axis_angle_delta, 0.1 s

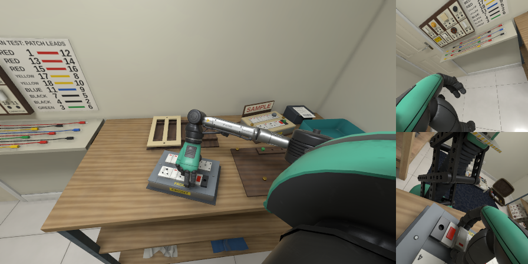R 383 -241 61, 2 0 -100, -66 75 -1, 41, tips 15 18 124, 24 74 125, 6 74 125, -10 42 56, -22 42 51. L 422 520 378, 0 -1 -100, -100 0 0, 55, tips 15 -12 124, 24 -81 126, 6 -82 125, -10 -40 66, -21 -39 60. Base. Head -35 37. Camera 108 -50 552, 62 -46 -63, -58 -82 3

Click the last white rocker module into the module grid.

right position: 0.0 -0.1 -0.3; rotation: -0.70 0.65 -0.31 0.1; gripper: 2.6; thumb: 0.1 1.1 -0.2; index: -0.1 -0.5 -0.1; middle: 0.0 -0.5 -0.2; ring: 0.0 -0.1 0.1; little: 0.0 0.0 0.0
left position: 0.1 -0.1 0.0; rotation: 0.67 0.33 -0.66 0.1; gripper: 5.5; thumb: 0.0 0.1 0.0; middle: 0.0 -0.1 0.0; ring: 0.0 0.0 0.0; little: 0.0 0.0 0.0
base: 0.0 0.0 0.0
